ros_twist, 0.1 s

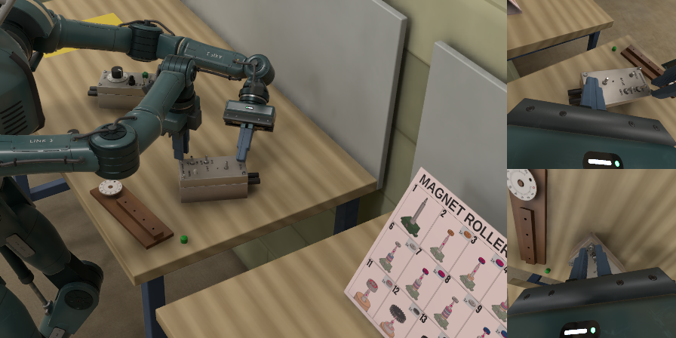R 427 110 96, 0 -1 -100, 29 96 -1, 16. L 561 113 90, -11 -82 -56, -99 14 0, 0. Base. Camera 687 -1362 1247, -5 78 -63, 100 8 2

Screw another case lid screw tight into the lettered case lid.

right_twist: {linear: {x: 0.000, y: 0.000, z: 0.000}, angular: {x: 0.00, y: 0.00, z: 0.00}}
right_gripper: {position: 0.016}
left_twist: {linear: {x: 0.006, y: 0.000, z: -0.037}, angular: {x: -0.04, y: 0.01, z: 0.00}}
left_gripper: {position: 0.000}
cmd_vel: {linear: {x: 0.000, y: 0.000}, angular: {z: 0.00}}
